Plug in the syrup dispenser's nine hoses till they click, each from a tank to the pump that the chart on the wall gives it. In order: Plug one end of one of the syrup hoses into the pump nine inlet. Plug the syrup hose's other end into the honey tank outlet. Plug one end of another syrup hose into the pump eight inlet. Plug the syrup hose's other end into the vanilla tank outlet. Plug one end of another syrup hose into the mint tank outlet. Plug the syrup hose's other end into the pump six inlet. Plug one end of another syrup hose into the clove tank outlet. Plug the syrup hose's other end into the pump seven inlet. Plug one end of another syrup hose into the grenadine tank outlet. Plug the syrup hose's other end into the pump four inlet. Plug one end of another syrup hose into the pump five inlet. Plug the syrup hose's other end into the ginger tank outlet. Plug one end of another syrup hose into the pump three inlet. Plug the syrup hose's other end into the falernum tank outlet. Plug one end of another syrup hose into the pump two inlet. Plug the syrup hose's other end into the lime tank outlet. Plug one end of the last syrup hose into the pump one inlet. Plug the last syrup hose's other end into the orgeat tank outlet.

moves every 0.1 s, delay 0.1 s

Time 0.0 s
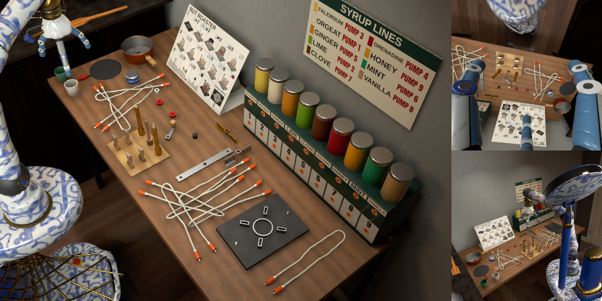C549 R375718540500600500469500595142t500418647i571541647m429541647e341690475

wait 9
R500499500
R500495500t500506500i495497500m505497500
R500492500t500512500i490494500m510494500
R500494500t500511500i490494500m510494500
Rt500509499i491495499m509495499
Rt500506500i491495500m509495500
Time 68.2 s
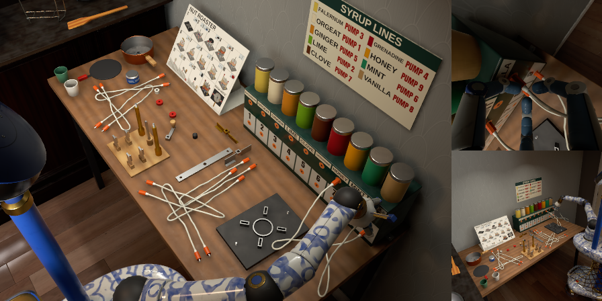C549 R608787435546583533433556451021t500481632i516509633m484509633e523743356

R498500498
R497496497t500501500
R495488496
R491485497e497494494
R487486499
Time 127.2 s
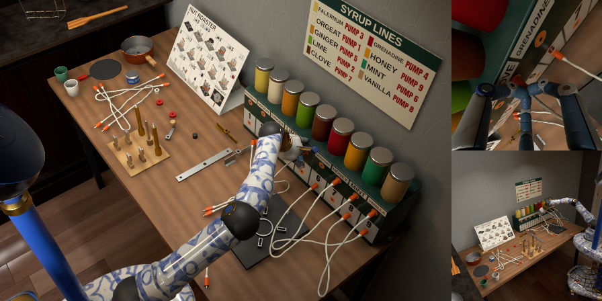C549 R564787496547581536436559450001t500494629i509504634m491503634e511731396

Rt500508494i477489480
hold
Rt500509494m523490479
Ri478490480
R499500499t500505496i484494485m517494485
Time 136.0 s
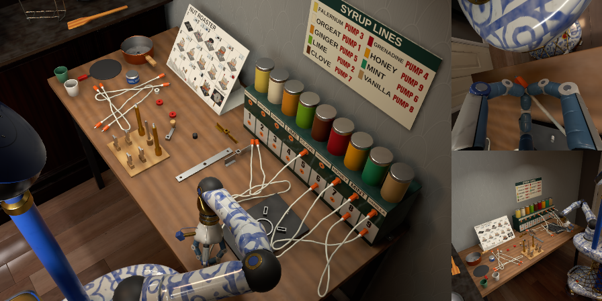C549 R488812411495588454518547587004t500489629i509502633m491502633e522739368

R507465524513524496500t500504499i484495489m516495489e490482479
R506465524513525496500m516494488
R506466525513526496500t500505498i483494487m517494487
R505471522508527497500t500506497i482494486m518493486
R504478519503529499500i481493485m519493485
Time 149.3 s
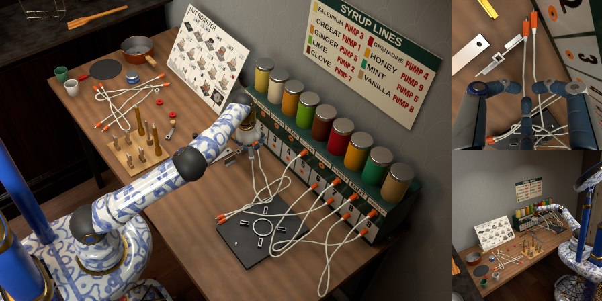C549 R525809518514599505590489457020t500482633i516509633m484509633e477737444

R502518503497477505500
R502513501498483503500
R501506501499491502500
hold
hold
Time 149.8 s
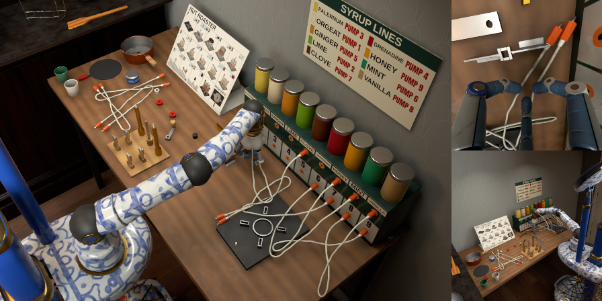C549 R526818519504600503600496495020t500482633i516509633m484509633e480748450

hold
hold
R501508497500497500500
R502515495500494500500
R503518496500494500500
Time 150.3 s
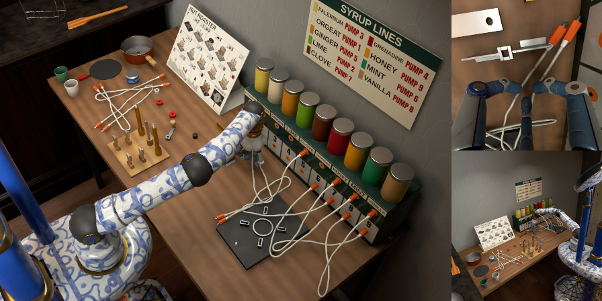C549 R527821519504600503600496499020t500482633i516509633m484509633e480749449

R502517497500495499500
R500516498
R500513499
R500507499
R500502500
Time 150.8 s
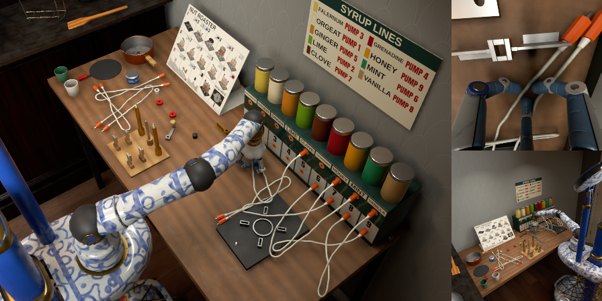C549 R527829518504600503600496504020t500482632i516509633m484509633e482752448

hold
Rt500502501i497499500m503499500
Rt500504501i495498500m504498500
Ri495497500m504498500
Rt500504500i496497500m504498500
Rt500504500i496497500m504498500
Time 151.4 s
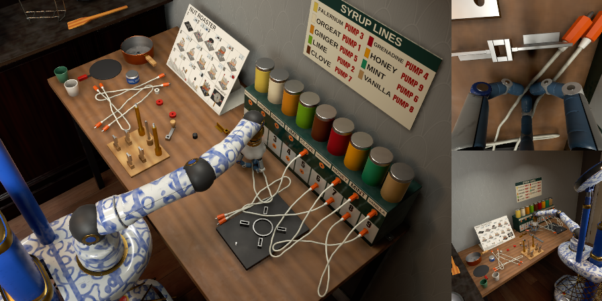C549 R527829518504600503600496504011t500487632i511507633m488507633e482753448

Ri495497500m504498500
Rt500504500m504497500
Rt500505500i495497499m505497500
Rt500501500i499499499m505497499
Rt500502499i497498498m502499498
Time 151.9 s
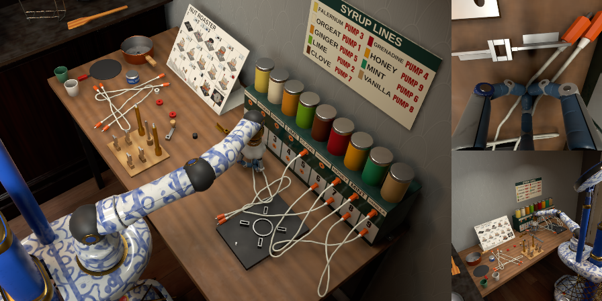C549 R527828518505600503600495504005t500489634i509505634m491505634e482752448

Rt500504497i494496496m505497496
Rt500505497i493496495m506496495
hold
R500497500t500505497
R500493500
R501488499502501500500
R502485499503503500500
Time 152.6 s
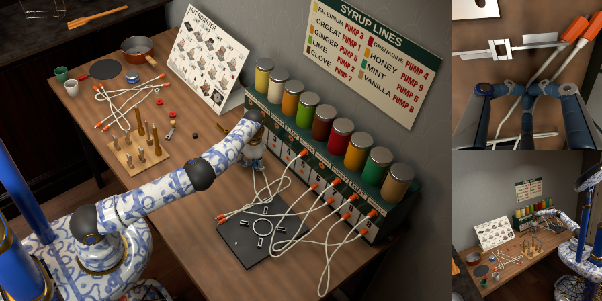C549 R527827518504600503600495504003t500490633i509505634m494505633e482752448

R502483498506505500500
R503481498509506500500
R504479497510507500500
R504479497510508500500
R504480497509508499500
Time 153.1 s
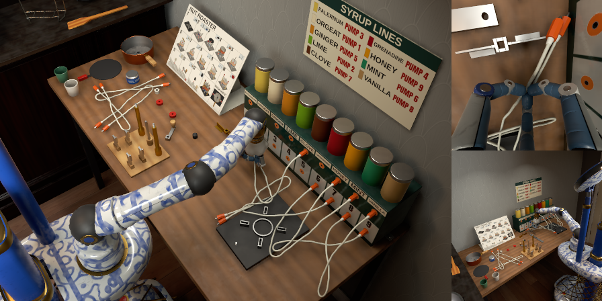C549 R529818517506599515600495494003t500490633i509505634m493505633e483746439

R503483498508506500500
R502489499505504500500
hold
R500500500501500500500
R500500500
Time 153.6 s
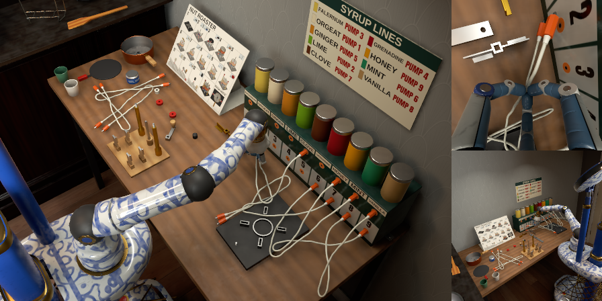C549 R530810516509596525599496484003t500490633i509505634m493505633e482741432

R500500499t500506497i492495495m505496496
R499500492499496500500t500508495i490494492m508494493
R498500482498491500500i489493492m509494493
R497500475497488501500i489493491
R495501473496487501500
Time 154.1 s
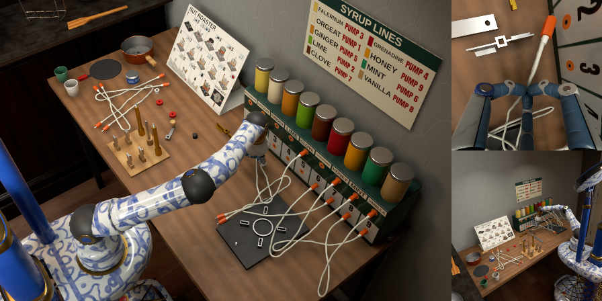C549 R530810513507597525599495491003t500490633i508505634m494505633e483741428

R492502472496485500500
R489502472496483500500
R486503474496480500500
R484505476496477500500
R481506478496478500500
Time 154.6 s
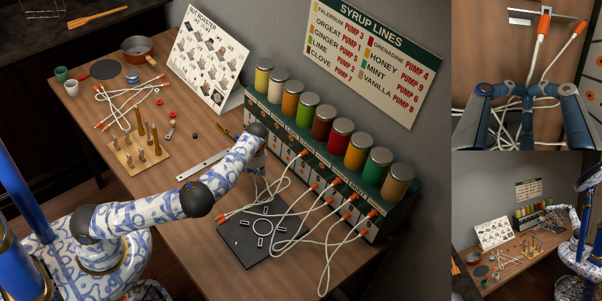C549 R525812498501598520597495522002t500490633i508505634m494505633e482739416

R480507480497480499500m509493492
R480510482497480499500
R481513484496480500500
R485516488495484499500
R488518493495489497500
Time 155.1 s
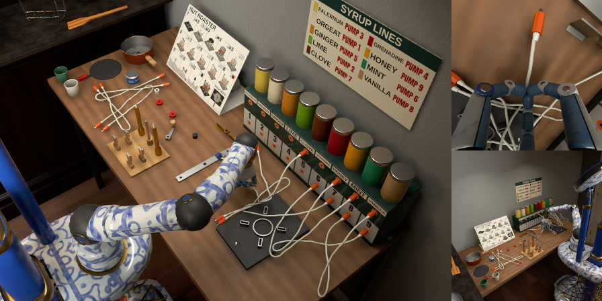C549 R514817487497599513581495559003t500490633i508504634m494506633e481739407

R492519496495492496500
R495518498496495497500
R497511499498497499500t500505496i493496494m505495494
Rt500498498i501501497m497499497
Rt500493499i507504499m492502499
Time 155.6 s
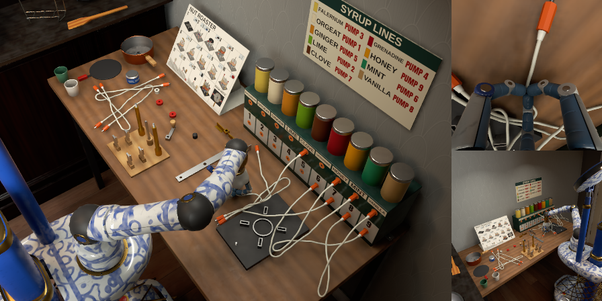C549 R510826485501600505571496570003t500490633i508504634m494506633e482740408

Rt500492500i508505500m490503500
Rt500493500m490503502
Rm492503502
Rt500498500i501500500m494502502
Rm495501501
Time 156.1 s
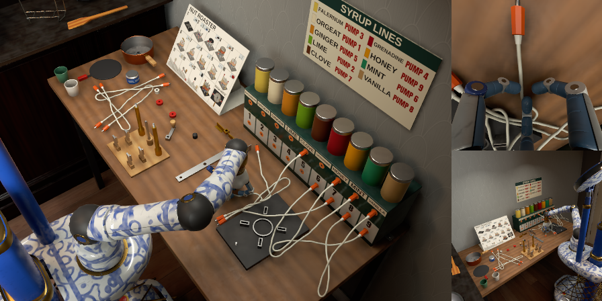C549 R510826484501600505571496570021t500481632i516509633m485509632e482740408

hold
Rt500502499i497499498m501499499
Rt500506498i494497497m507497497
Rt500508496i491495494m510495494
Rt500506497
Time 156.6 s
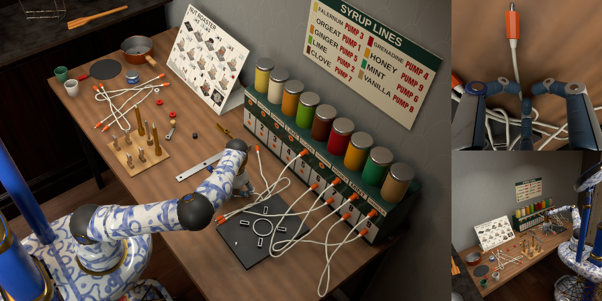C549 R510826484501600505571496570019t500482632i513508631m484509632e482740408

Rt500497502i505503503m497502503
hold
Rm495503504
hold
hold
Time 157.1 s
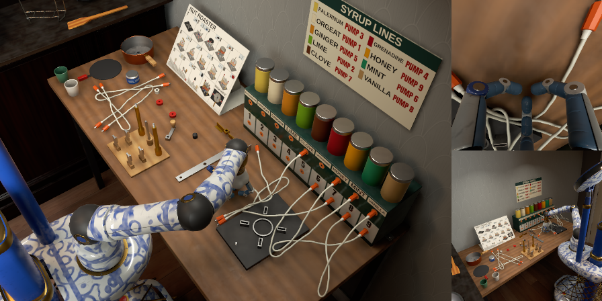C549 R510826484501600505571496570018t500483632i514509632m485509632e482740408

hold
hold
hold
hold
R499497502501505502500
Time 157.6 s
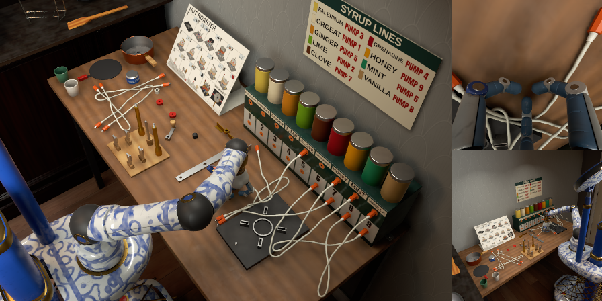C549 R510826484501600505571496570020t500482632i515509632m485509632e482740408

R499494505501511506500
R497493509501517510500
R495492515502522513500
R493490518501524514500
R491488520500525515500
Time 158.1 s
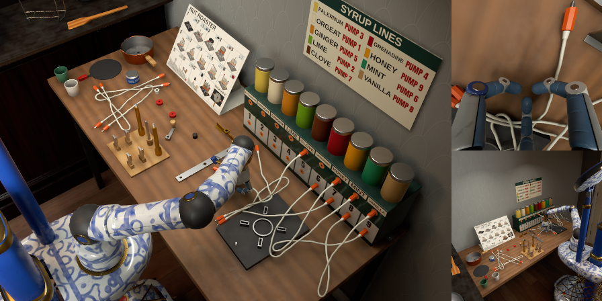C549 R508823489488599509586506550020t500482632i515509632m485509632e483742411

R490488522498525515500
R490488521497524516500
R490490520497523516500
R490493519496523517500
R491497517494522517500
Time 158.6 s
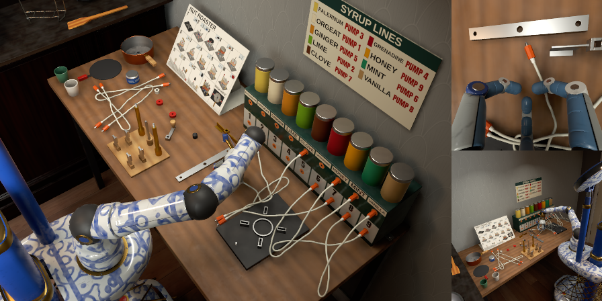C549 R502816501463591516593538501020t500482632i515509632m485509632e485747422

R492500515493521516500
R494503510494517513500e505518508
R497506505496511509500e505518503
R499504502498505505500
R499501501
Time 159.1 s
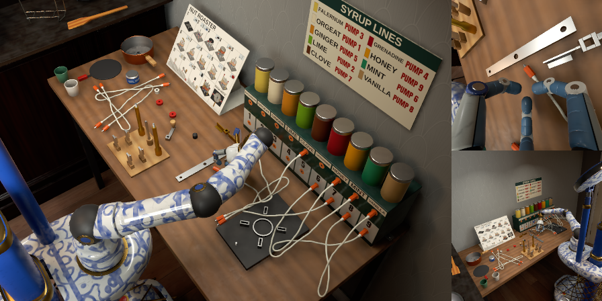C549 R498816507448583521577556470020t500482632i515509632m485509632e487753426

hold
hold
R497507503500502500500e502508497
R494515507500504500500e503513496
R494518507501503500500e503512498
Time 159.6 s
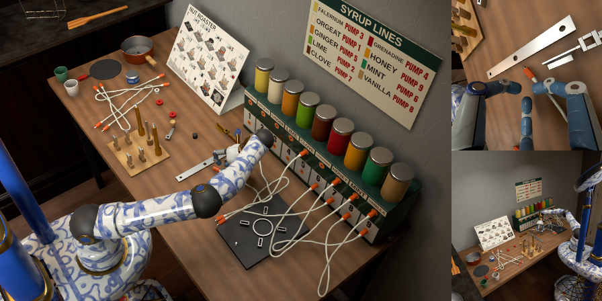C549 R497818508447582522575557468020t500482632i515509632m485509632e487756426

R495518506501503500500e502510498
R497516504500502499500
R498514502
R499508501
Ri498499501m502499501
